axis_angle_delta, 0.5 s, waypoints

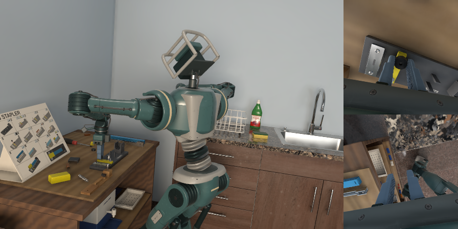R 356 -299 182, 0 0 -100, -86 -50 0, 25. L 353 283 57, 0 -1 -100, 62 -78 0, 24. Base. Camera -863 1128 577, 65 -73 -19, -73 -68 9

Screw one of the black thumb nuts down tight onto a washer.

right position: 0.0 0.0 0.0
left position: 0.0 0.0 0.0; rotation: 0.00 -0.01 -1.00 63.3; gripper: 1.6
base: 0.0 0.0 0.0
